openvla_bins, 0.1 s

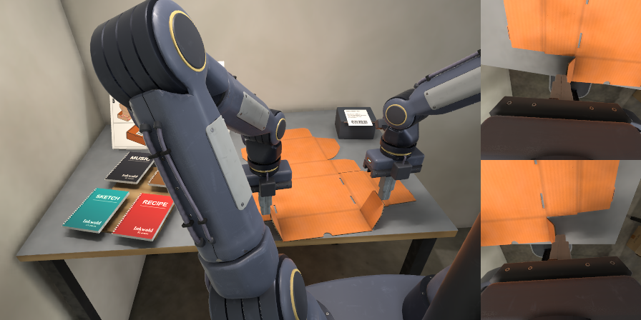R 346 81 741, 7 82 57, 99 -12 5, 0. L 59 114 726, 7 81 58, 99 -12 5, 0. Base. Camera 596, -6 -81 -58

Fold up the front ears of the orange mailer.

120 129 128 127 124 134 0 136 127 128 128 133 123 12 128 128 128
